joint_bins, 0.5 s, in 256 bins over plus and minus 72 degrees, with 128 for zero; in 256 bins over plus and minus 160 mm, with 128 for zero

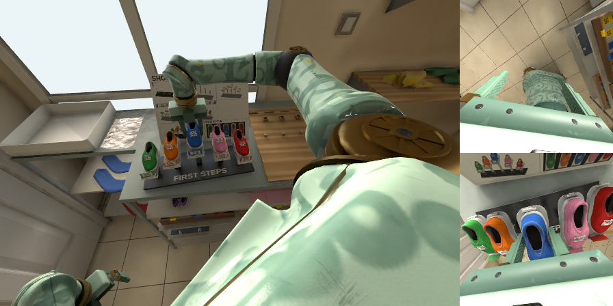R joints 88 54 -90 92 -126 102 44, 502 -324 991, -1 1 -100, -62 -78 0, 46. L joints 7 -3 -11 100 43 -128 56, 377 166 768, 0 0 -100, 0 -100 0, 110. Torso joints 375. Base. Head -50 49. Camera 104 -60 1408, 42 -50 -76, -76 -65 0

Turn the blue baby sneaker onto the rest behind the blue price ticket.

127 128 128 127 128 127 128 153 128 128 128 128 128 128 128 255 128 128 128 128 128 128
